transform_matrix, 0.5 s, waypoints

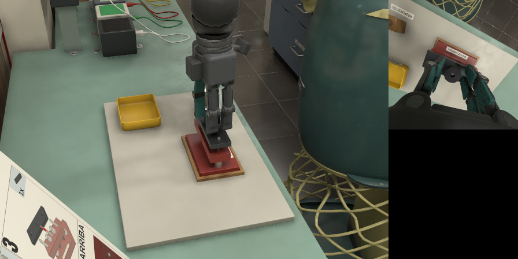R 445 293 114, -1 -1 -100, -37 93 0, 46. Camera 491 1051 623, -1 -81 -58, -100 1 0
matrix: -0.931 -0.366 -0.008 0.445 -0.366 0.931 -0.007 0.293 0.010 -0.003 -1.000 0.114; gripper: 0.046

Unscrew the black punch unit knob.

matrix: -0.760 0.650 -0.004 0.446 0.650 0.760 -0.011 0.293 -0.004 -0.011 -1.000 0.114
